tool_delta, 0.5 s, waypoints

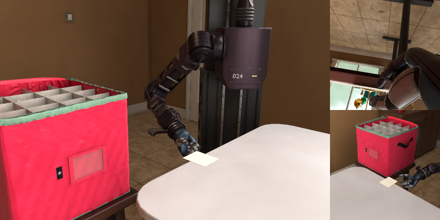R 76 366 824, 18 -28 -94, 47 87 -17, 11, tips 13 13 105, 17 38 100, 5 37 62, -9 34 55, -18 33 50. Camera 1110, 0 28 96, 100 0 0

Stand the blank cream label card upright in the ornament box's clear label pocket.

R504502503500500493501t500500500i500501500m500500501r501500500l500500499
